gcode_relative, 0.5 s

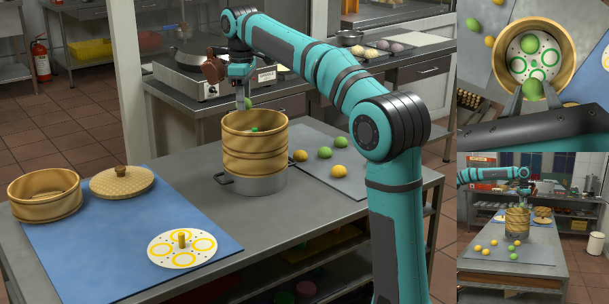R 696 -75 235, 0 -1 -100, -59 81 -1, 40. Base. Camera -434 774 736, 75 -52 -42, -59 -81 -4

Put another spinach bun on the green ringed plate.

G91 G1 X2.4 Y7.5 Z-0.8 A0.0 B0.0 C0.0 S39.1
